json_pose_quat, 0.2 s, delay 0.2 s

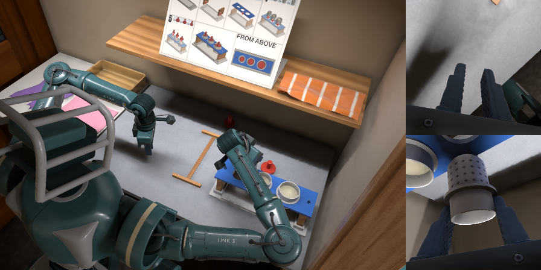R 471 -346 189, 60 -21 -77, 33 94 0, 47. L 361 1 135, -1 0 -100, -90 -43 0, 20. Base. Camera -222 -481 1012, 62 29 -73, 45 -89 3
{"right": {"position": [0.471, -0.346, 0.189], "rotation": [0.336, 0.159, 0.927, -0.058], "gripper": 0.047}, "left": {"position": [0.361, 0.001, 0.135], "rotation": [0.001, 0.846, -0.533, -0.002], "gripper": 0.020}, "base": [0.000, 0.000, 0.000]}

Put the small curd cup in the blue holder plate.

{"right": {"position": [0.433, -0.327, 0.184], "rotation": [0.333, 0.159, 0.928, -0.058], "gripper": 0.037}}
